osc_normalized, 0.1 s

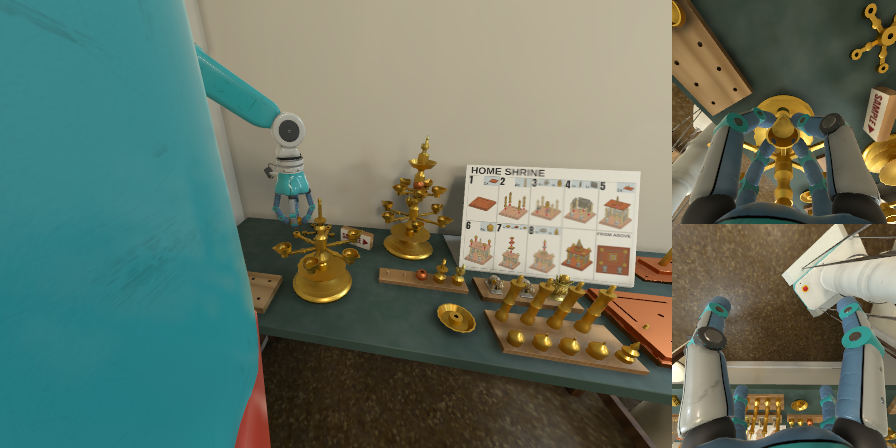R 276 -151 251, 0 0 -100, -8 100 0, 126, tips 0 -73 123, 72 0 123, 0 72 123, -72 0 123. L 287 576 160, 0 0 -100, 42 91 0, 27, tips 0 19 123, 21 0 123, 0 -21 123, -20 0 123. Base. Head 60 28. Camera 121 79 421, 44 76 -47, 87 -50 0

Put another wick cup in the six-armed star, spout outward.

[0.000, 0.000, 0.000, 0.000, 0.000, 0.000, -1.00, 0.000, 0.000, 0.000, 0.000, 0.000, 0.000, 0.000, 0.000, 0.000, 0.000, 0.000, 0.000, 0.000, 0.002, -0.025, 0.000, 0.000, 0.000, 0.81, 0.000, 0.000, 0.000, 0.000, 0.000, 0.000, 0.000, 0.000, 0.000, 0.000, 0.000, 0.000, 0.000, 0.000, 0.000, 0.000, 0.000]
